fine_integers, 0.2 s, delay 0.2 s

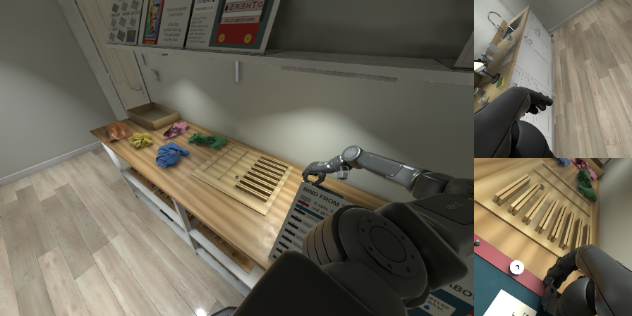R 183 -663 65, -1 0 -100, 99 16 0, 12, tips 15 34 124, 24 59 125, 6 64 125, -10 40 61, -21 39 55. L 274 381 344, 0 0 -100, -87 -50 0, 96, tips 15 12 123, 21 -106 124, 4 -106 125, -13 -107 122, -28 -104 102. Base. Head -43 39. Camera 50 -59 624, 57 -53 -62, -68 -73 0
18313,-66325,6517,-20268,-23932,29,1203,1453,3445,12360,2352,5944,12514,632,6352,12507,-976,4037,6114,-2058,3923,5495,27449,38064,34424,-27190,15675,-20,9600,1507,1202,12308,2108,-10566,12424,399,-10619,12530,-1252,-10690,12154,-2813,-10437,10222,0,0,0,-7533,6726

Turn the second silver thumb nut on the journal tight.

18307,-66340,6591,-19890,-24322,-10,1522,1453,3327,12369,2384,6159,12511,663,6570,12535,-976,4037,6314,-2058,3923,5695,27521,38077,34399,-27189,15681,-26,9600,1507,1201,12308,2108,-10565,12424,399,-10619,12530,-1252,-10690,12154,-2813,-10437,10222,-11,-3,-4,-7506,6718
